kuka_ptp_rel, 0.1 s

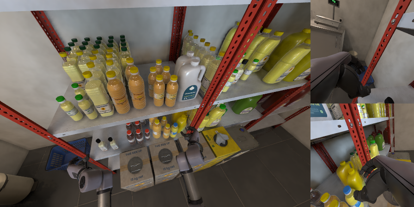R joints -6 -5 109 -37 -50 100, 518 -311 963, 76 20 -61, 26 -97 1, 48, tips 15 15 124, 23 78 125, 5 78 125, -11 40 66, -27 37 60. L joints -2 -3 100 -52 -59 124, 513 366 949, 79 7 -61, 9 -100 0, 43, tips 15 -17 125, 23 -76 126, 5 -76 125, -11 -40 66, -27 -37 60. Torso joints 520. Base. Camera 236 -19 1632, 65 -16 -74, -24 -97 0

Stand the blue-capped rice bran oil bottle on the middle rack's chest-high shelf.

R: PTP_REL {A1 1.54, A2 0.31, A3 -4.10, A4 -1.33, A5 1.88, A6 2.38}
R: GRIP(47.8)
L: GRIP(43.5)
